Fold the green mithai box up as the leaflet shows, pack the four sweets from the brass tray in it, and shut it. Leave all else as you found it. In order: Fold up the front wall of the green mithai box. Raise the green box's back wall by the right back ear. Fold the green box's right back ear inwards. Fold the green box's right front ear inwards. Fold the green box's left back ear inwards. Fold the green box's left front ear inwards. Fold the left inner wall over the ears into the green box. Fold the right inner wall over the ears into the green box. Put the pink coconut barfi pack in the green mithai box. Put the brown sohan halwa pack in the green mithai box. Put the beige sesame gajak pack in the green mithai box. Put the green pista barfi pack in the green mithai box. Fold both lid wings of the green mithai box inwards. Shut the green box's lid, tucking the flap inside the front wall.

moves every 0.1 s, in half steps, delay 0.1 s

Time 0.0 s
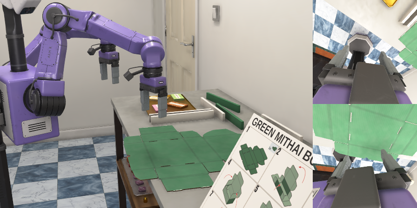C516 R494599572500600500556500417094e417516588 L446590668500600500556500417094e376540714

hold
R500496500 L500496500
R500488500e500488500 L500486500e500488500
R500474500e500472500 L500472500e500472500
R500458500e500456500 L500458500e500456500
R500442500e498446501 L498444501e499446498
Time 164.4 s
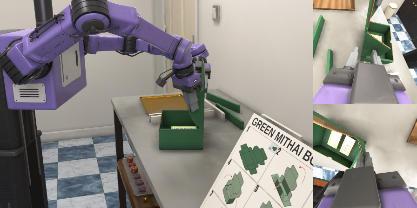C516 R528594565523596518558502419006e457509504 L540594627493558418400500508040e467553704

L496500462500500500484
L507500482e509508490
L513500491500500500490
L514500495500500500488
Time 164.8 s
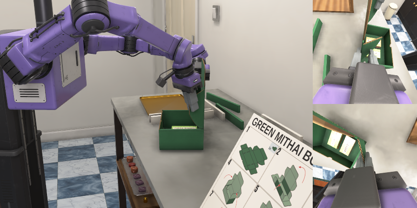C516 R528594565523596518558502419006e457509504 L539594622493558419400500508015e468554703

L514500497
hold
hold
hold
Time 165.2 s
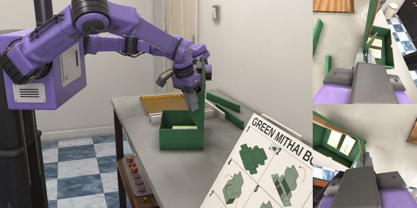C516 R528594565523596518558502419006e457509504 L541594622493558419400500508013e469554702

L502500500498500500493
L502500500498500500493
hold
hold
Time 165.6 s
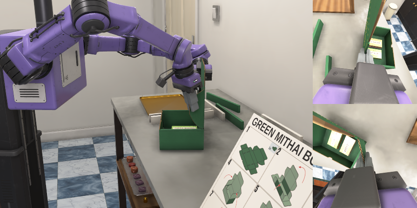C516 R528594565523595518558502419006e457509504 L541594622493557418400499508005e469554701

hold
hold
hold
L502500500500498500500
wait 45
R500500500500500500500
hold
hold
hold
R500500500500500500524
hold
hold
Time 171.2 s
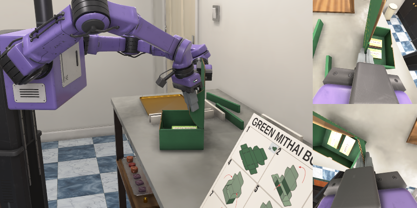C516 R528594565523596518558501419014e457509504 L541594622493557418400499508005e469554701

hold
R500498498
R492474492
R483446483500498498500
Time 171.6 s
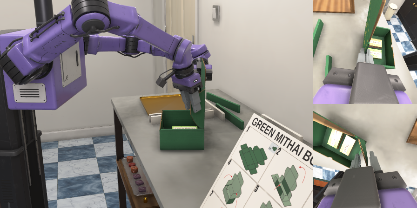C516 R528593565523596518558502419030e457509504 L541594622493557418400499508005e469554701

R470436468502494494503
R459446454508486492504
R477472445521470487500
R507498444533452482500
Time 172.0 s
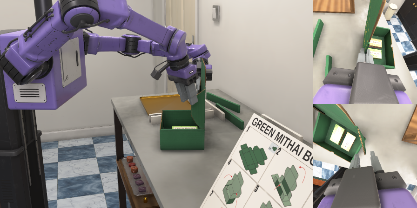C516 R524585560525594521561501421034e451505498 L541594622493557418400499508005e469554701

R537516444543438476500
R553526445548432475504
R557528451550430473500
R554530463550430471500
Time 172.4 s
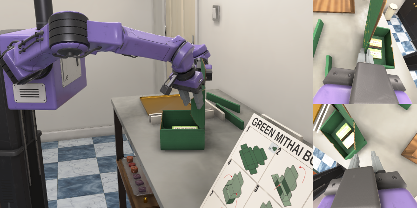C516 R530587551522582553586509450038e447525479 L541594622493557418400499508005e469554702

R546536495552430469500
R540540528552430469500
R529534560541446476500e553600551
R518520579525466483505
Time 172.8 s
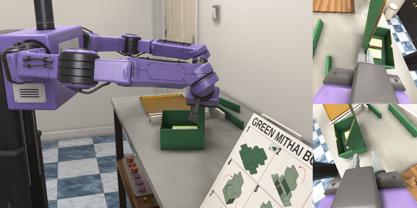C516 R536593553508562578599504487038e454544482 L541594622493557418400499508005e469554702

R503508588
R493500590504496496500
R487500589502500498497
R485500587500500500495
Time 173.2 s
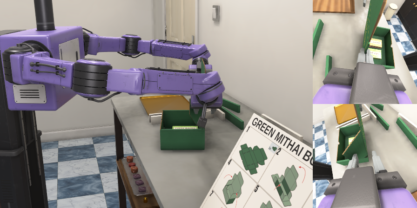C516 R537594564505557582600501493042e458548486 L541594622493557418400500508005e469555702

R492500568
R500500544500500500486
R507500520
R512500509502502500488
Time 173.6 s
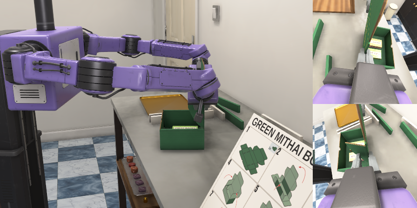C516 R536594574505558582600501493024e460547490 L541594622493557418400500508005e469555702

R512500501
R512500501500500500493 L500500496500500500490
R510500501500500500493
hold
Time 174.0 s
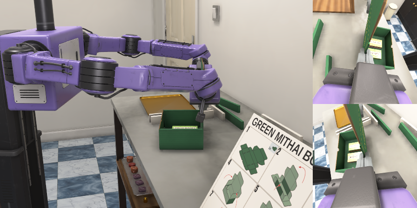C516 R538594574505557582600500493005e461547492 L541594622492557418400499509004e469555701

hold
hold
L500500498500498500500
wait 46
L500500496500498500510
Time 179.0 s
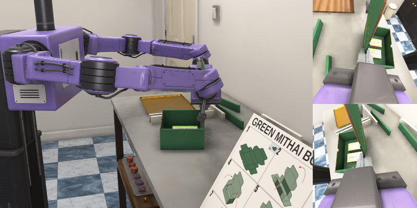C516 R538594575505557582600500493005e462547492 L541594622492557418400499509004e469555701

hold
hold
hold
L496500504500500500522
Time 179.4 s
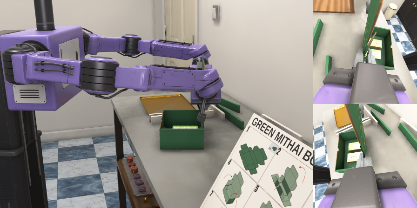C516 R538594575505557582600501493005e462547492 L541594622493557418400499508014e469555701

L485502515
L480498537500500500511
L482488565502498500500
L492468578508500498500
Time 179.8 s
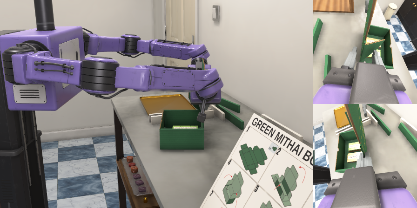C516 R538594575505557582600501493005e462547492 L540594624493557418400499508047e468555703

L498438562516500497500
L504410534524500497500
L506392508528500498500
L506384494532500498497
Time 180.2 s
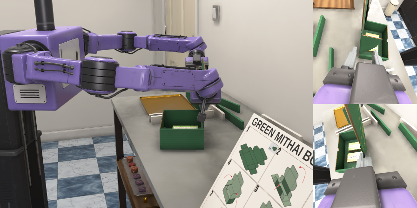C516 R538594575505557582600501493005e462547492 L539584634494564423400500508047e465548707

L505384482534500498500
L506390468536500496500e536442460
L505404448538498496500
L506422428540498494497
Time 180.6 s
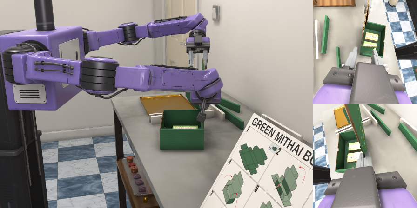C516 R538594575505557582600501493005e462547492 L540569632494575434400499508044e468541703

L503442408540498494500
L502460394540500494500
L502470388540500496500
L502478400536498496500e542450396
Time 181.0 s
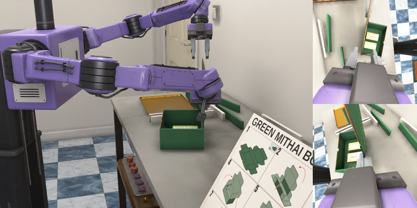C516 R538594575505557582600501493005e462547492 L540558619497588452400500507041e476531692

L502484430
L500492464
L499496488504500498500
hold
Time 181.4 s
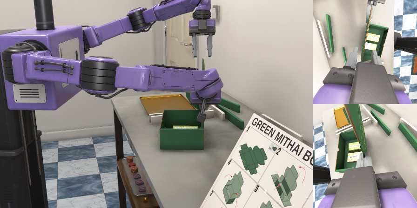C516 R538594575505557582600501493004e462547492 L541555606498594466400501506041e481525679

L500500500
hold
L500510496500500500492
L501532488500502500500
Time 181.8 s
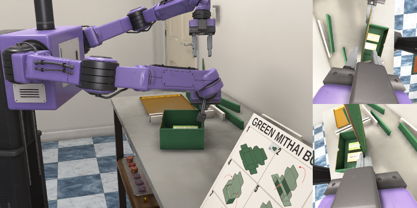C516 R538594575505557582600501493004e462547492 L541555606499594467400501507041e481525678

L501556480500504502488
L504574472
L503572474500504502500
L503550482
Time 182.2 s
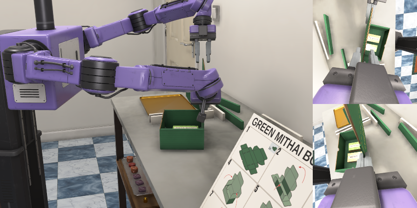C516 R538594575505557582600501493004e462547492 L541564603497594467400500509028e483528677

L501526490500502500472
hold
hold
L500504498500500500500
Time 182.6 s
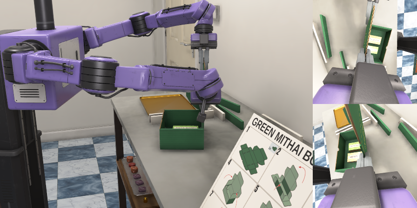C516 R538594575505557582600501493004e462547492 L541568601497594467400500509006e483529677

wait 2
L498506500500500492500
L494508500498500472500e486512543
L488508501497500452500e472518573
L484510501496500438500
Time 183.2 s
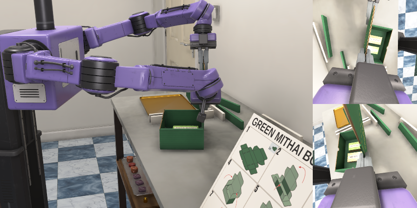C516 R538594575505557582600501493004e462547492 L541568601501594467400504509006e482529678

L482512501494500432500
L484514501494500430500
L484516501494502430500
L484518501494502430500e458538566
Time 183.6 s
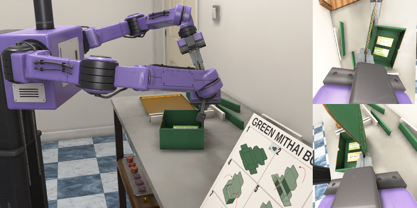C516 R538594574505557582600500493004e462547492 L538568602532588464408537508006e476532691

L486518501494502436500e465536550
L490514499494502456500e476530535
L500510500499500490500
L512502499502500534500
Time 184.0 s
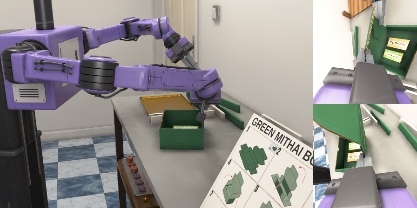C516 R538594574506557582600501493004e462547492 L536570602560570462426567507006e471536700

L516496497505500560522
L514496497503500554500
hold
R500500500
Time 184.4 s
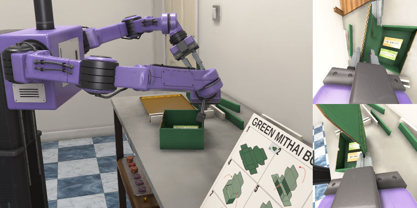C516 R538594575505557582600501493004e462547492 L538570601542583463412547508028e474533694

L496484502501500510500
L496460502503500526500e513484475
L495440490504500542506
L494438458501500552500
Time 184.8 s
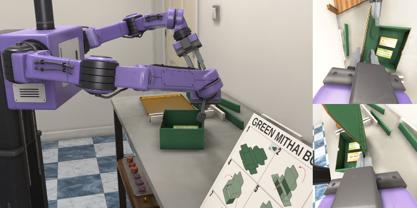C516 R538594575505557582600501493004e462547492 L537568602536586463409541508028e475531693

L494444426499502554512
L499454406499502554500
L517462409497502546511
L550474431498500532500
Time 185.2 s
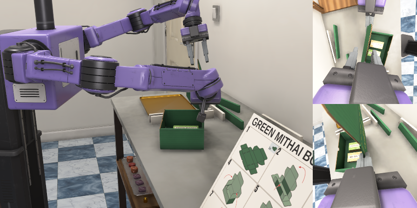C516 R538594575505557582600501493004e462547492 L537559593510593464401514509042e481525678

L568500458e524510387
L561538481e520532431
L534564494e513538479
L494558504
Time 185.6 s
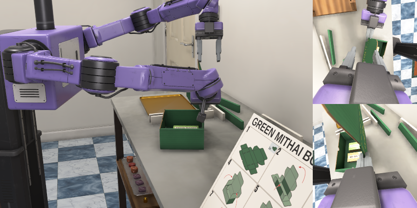C516 R538594575505557582600501493004e462547492 L546559584496593463400500509053e486527659

L462542506
L444534507
L442540507500500500500
L452552505
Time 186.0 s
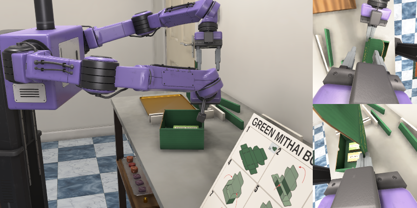C516 R537594575505557582600500493005e462547492 L541566585497593463400501509052e486528667

L464564506500502502496
L473574509e498534534
R504500500500502500509 L479568511e498536530
L487550511e499526520
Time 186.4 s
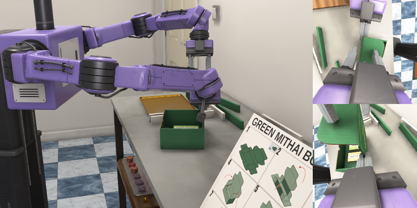C516 R537594575505557582600500494007e462547492 L535574585496593462400500509048e485532672

hold
hold
R498500496500500502522
R487500485
